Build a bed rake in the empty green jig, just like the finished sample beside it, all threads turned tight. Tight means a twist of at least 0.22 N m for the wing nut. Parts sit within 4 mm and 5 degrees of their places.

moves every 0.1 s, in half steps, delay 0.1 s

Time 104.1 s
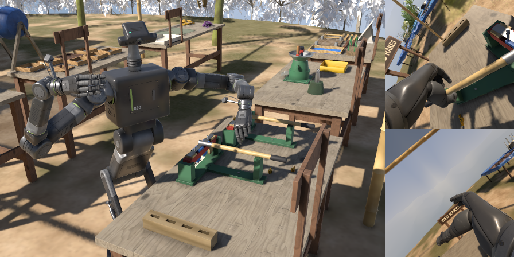C524 R419588560596501529529472408096t515488623i521606624m504606625r487607622l472604602e335664590 L553687638516599493535501594017t515475624i515431625m507457574r490460566l479461559e551650739

L602528507499474486500t500499500i500501500m500500501r500500501l500501500
L602530507499474486500t499505501i499494501r500500501l500500501
L602530507499474486500t499508502i499492502
L601528505499474483500
L601528505499474483500
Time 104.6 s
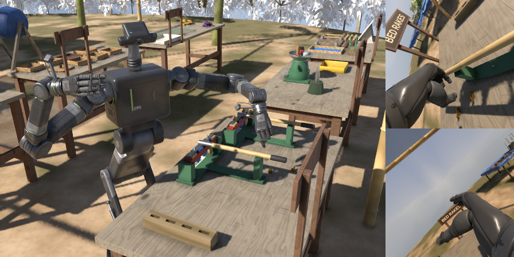C524 R419588560596501529529472408096t515488623i521606624m504606625r487607622l472604602e335664590 L580693641528596498513499599017t515475624i515431625m507457575r490460566l479461560e551650740

L601530505499474486500
L602530507499474486500
L598534505498476484500
L591542506498476484500
L575554505500480487500
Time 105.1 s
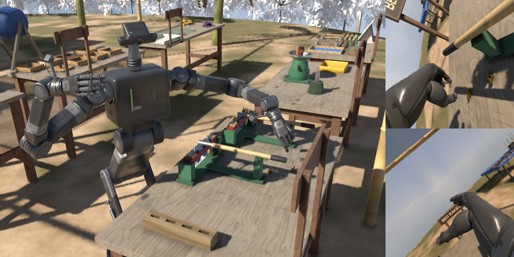C524 R419588560596501529529472408096t515488623i521606624m504606625r487607622l472604602e335664590 L605701643540591504491499600018t515476624i515430626m507457575r490460566l479461560e551655735

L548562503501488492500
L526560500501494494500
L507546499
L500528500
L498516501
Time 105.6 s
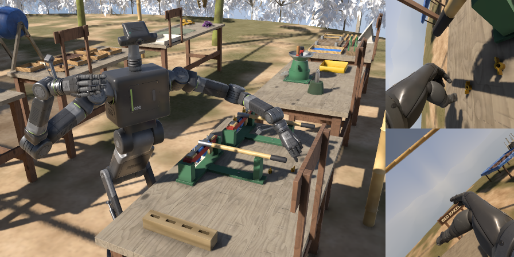C524 R419588560596501529529472408096t515488623i521606624m504606625r487607622l472604602e335664590 L615715643544589508482500598018t515476624i515430626m507457575r490460566l479461560e551662729

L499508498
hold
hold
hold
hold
